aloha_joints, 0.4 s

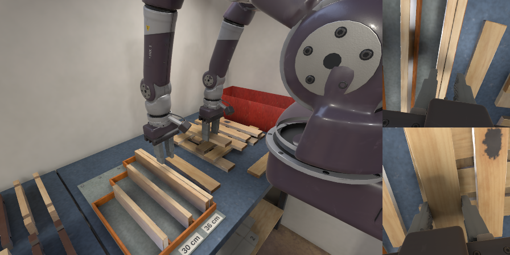R joints -13 53 16 91 6 18 6, 464 -86 82, 1 3 -100, 4 -100 -3, 46. L joints -4 49 14 100 11 16 -6, 454 148 104, 1 -5 -100, 0 -100 5, 28. Torso joints 860. Base. Camera 31 448 456, 64 -63 -44, -71 -71 -2
[-0.075, 0.861, 0.239, 1.751, 0.193, 0.275, -0.105, 0.30, -0.233, 0.926, 0.288, 1.593, 0.099, 0.315, 0.099, 0.49, 0.860, 0.000, 0.000, 0.000]

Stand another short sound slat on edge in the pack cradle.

[0.021, 0.528, 0.526, 1.840, 1.038, 0.459, -1.010, 0.30, -0.184, 0.518, 0.762, 1.634, 1.144, 0.374, -0.942, 0.39, 0.860, 0.000, 0.000, 0.000]
